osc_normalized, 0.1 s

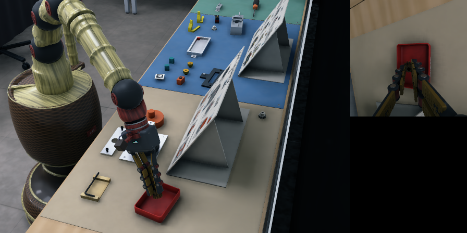R 792 -370 67, 38 -18 -91, -93 -8 -37, 12. Base. Camera 1272 -1043 933, -42 68 -60, 86 51 -2

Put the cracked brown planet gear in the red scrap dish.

[-0.008, 0.002, -0.028, 0.000, 0.000, 0.000, 0.86, 0.000, 0.000, 0.000]
